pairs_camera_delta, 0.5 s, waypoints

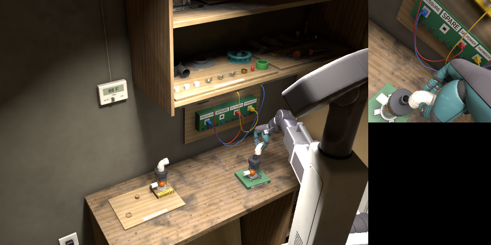R 351 105 1669, -1 85 52, -47 -47 75, 21, tips 15 29 122, 23 64 123, 7 66 123, -8 29 64, -17 31 57. Base. Camera 1160, 0 -85 -53

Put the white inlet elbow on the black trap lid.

position x=-12 y=+20 z=+4 rotation rx=-1.3 ry=-0.7 rz=+1.9 grip=-15 thumb thumb_x=+1 thumb_y=+15 thumb_z=-5 index index_x=-1 index_y=-8 index_z=-2 middle middle_x=+0 middle_y=-8 middle_z=-3 ring ring_x=+0 ring_y=+1 ring_z=-1 little little_x=+1 little_y=+0 little_z=+1
